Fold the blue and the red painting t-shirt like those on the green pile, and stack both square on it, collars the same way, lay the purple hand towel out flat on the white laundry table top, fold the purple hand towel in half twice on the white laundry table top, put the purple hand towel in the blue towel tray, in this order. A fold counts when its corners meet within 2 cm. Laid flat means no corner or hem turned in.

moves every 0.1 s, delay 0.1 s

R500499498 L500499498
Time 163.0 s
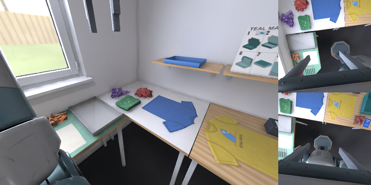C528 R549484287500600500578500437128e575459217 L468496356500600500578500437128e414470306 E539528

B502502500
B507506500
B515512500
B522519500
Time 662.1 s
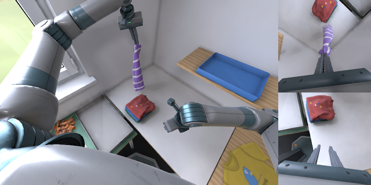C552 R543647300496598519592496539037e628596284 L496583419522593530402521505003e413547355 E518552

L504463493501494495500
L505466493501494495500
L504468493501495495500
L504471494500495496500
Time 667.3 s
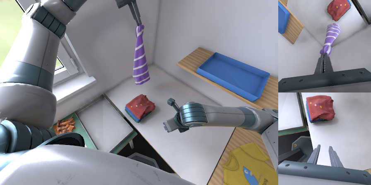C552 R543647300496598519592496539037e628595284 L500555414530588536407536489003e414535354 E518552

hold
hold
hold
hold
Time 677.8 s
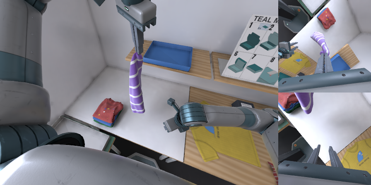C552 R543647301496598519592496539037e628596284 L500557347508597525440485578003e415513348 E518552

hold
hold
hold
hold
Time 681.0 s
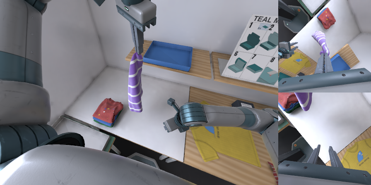C552 R543647301496598519592496539037e628596284 L500557347508597525440485578003e415513348 E518552

hold
hold
hold
hold
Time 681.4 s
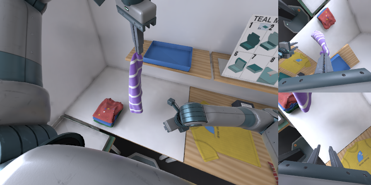C552 R543647301496598519592496539037e628596284 L500557347508597525440485578003e415513348 E518552

hold
hold
hold
hold
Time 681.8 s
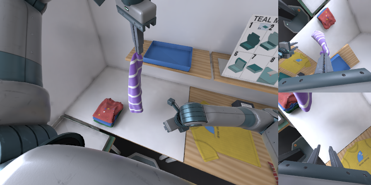C552 R543647301496598519592496539037e628596284 L500557347508597525440485578003e415513348 E518552

R500499499500500500507
R500499500500498501500 L500499497500501500500
R500499502501496501500
R500499503501495502500 L499499496500502501500
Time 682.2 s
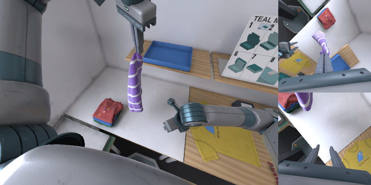C552 R543647301496598519592496540044e629595284 L500557347508597525440485579003e415513348 E518552

R501499503501494502500 L499499495499502501500
R501499504501493503500 L499499495499503501500
R501499504501493503500 L500499494
R500499504502492503500 L499499494500503501500
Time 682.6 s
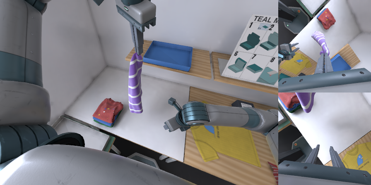C552 R543647302493598519589498546044e631594282 L500557346508597524442485580003e415513348 E518552

R500499505502492503500 L499499494500503501500
R500499505502491504500 L499499494499504501500
R501499506501490504500 L499500494499504501500
R500499506501489504500 L499500493499504501500
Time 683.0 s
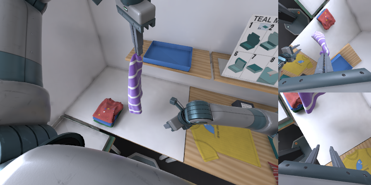C552 R544647304487597520584500554044e635593279 L500557344508597523444485582003e415513348 E518552

R500499506502488505500 L499500493499504501500
R500499507502487505500 L499499492499505501500
R501499507502486506500 L498499491499505501500
R501498508503485506500 L498499491499505501500
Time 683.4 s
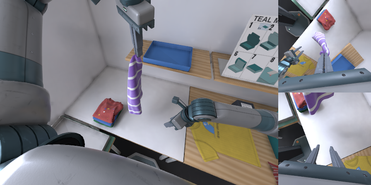C552 R544647306479596519576503565044e639590274 L499558342508597522448485584003e415513348 E518552

R501498508503485506500 L498499491499506501500
R500498508503484507500 L498499490498506501500
R500499508503482507500 L498499490498506502500
R500499508503481507500 L498500489498507502500
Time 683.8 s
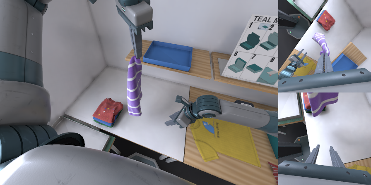C552 R544646309469594517563506578044e644588270 L499557340508598520454486588003e415514348 E518552

R500498508503480508500 L498500489498507502500
R500498508503480508500 L498500488499507502500
R500498508503479508500 L498499488499507502500
R500498507503479509500 L498499487498508502500
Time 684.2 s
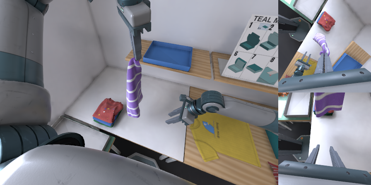C552 R544646312458590511543509590044e647585265 L498558337508598517461487591003e415514349 E518552

R500497506504478509500 L498499487498508502500
R500497506504478509500 L498500487498508502500
R500497505504477509500 L497500487498508502500
R499498504504477509500 L497500487498508502500
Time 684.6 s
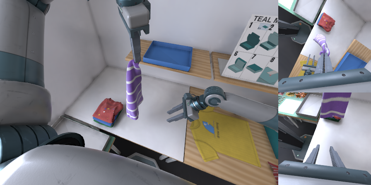C552 R544646315447585502518508598044e649584264 L498558333507599515470488594003e416514349 E518552

R499498503504477509500 L497500488498508501500e500500500
R499498502503477509500 L497500488498508502500
R499497501503477509500 L497499487498508502500
R498497500503480510500 L497499487498508502500
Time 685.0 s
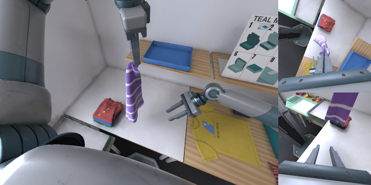C552 R544645316440579490490505599044e647586265 L497558329506599512479489597003e416513349 E518552

R497497500502484512500 L497499488498508502500
R494497500500491515500e494514500 L497500488498508502500
R491496502497497518500 L498500488498507502500
R489496503496502519500 L498499489498507501500
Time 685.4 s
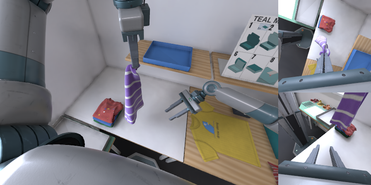C552 R543645317432571479470500595044e645590267 L496558325505599510488491599003e418513349 E518552

R487496504495503520500 L498499489498507501500
R485496505496504519500 L498499490498506501500
R484497505496503518500 L497500490499506502500
R484497505496503517500 L497500490499506502500
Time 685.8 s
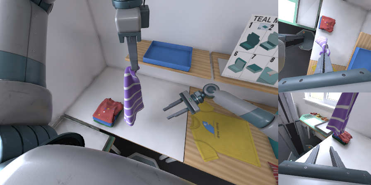C552 R539643318418553477472499596044e642597264 L496558322504600507495493600003e418514350 E518552

R483497505496503516500 L498500491499506501500
R484497505496503515500 L498499492499505501500
R485498505496502514500 L498499492499505501500
R486498504497502512500 L498499493499504501500
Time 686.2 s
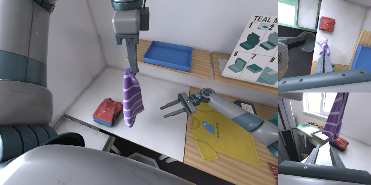C552 R534642320409535478476499597044e638606263 L495558319503600506502494600003e420514350 E518552

R487498504497502511500e487516501 L498499493499504501500
R487498503498502510500e488514502 L498499494499503501500
R488498503498502510500 L498499494499503501500
R489498503498502509500 L499499494499503501500
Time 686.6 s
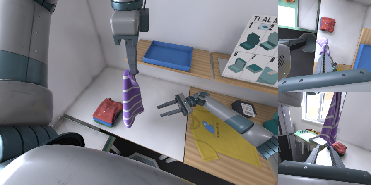C552 R530642322405522479478499598044e634612263 L495558317502600505506495600003e421514350 E518552

R490498503498502508500 L499499495499503501500
R491498502498501508500 L499499495500503500500
R492498502498501507500 L499499495500503500500
R492498501498501507500 L499500495
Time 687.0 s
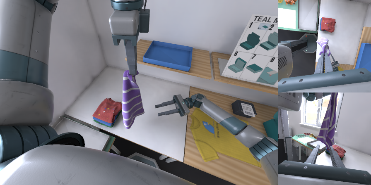C552 R527642323403511480480499598044e630616262 L495558316501600504510496599003e421514350 E518552

R493498501498501506500 L499500496499502501500
R496499501499501504500 L499500497
R497499500
L499499498500501500500
